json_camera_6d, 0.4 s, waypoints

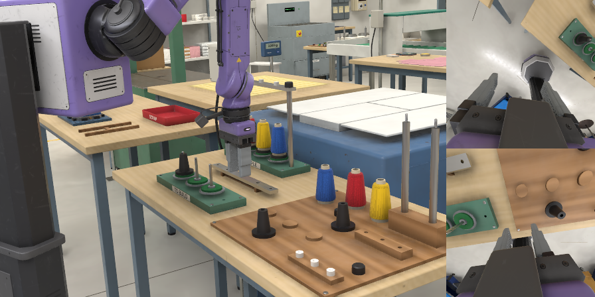R 39 50 1422, 6 97 25, 49 19 -85, 44. L -462 -246 1753, 6 97 25, 81 10 -58, 94. Base. Camera 534, -6 -97 -25
{"right": {"position": [0.039, 0.050, 1.422], "rotation": [0.872, -0.172, 0.458, 0.486, 0.192, -0.853], "gripper": 0.044}, "left": {"position": [-0.462, -0.246, 1.753], "rotation": [0.588, -0.235, 0.774, 0.807, 0.100, -0.582], "gripper": 0.094}, "base": [0.000, 0.000, 0.000]}

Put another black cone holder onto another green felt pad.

{"right": {"position": [0.090, 0.116, 1.334], "rotation": [0.873, -0.170, 0.458, 0.485, 0.185, -0.855], "gripper": 0.044}, "left": {"position": [-0.462, -0.246, 1.754], "rotation": [0.587, -0.236, 0.774, 0.807, 0.100, -0.582], "gripper": 0.094}, "base": [0.000, 0.000, 0.000]}
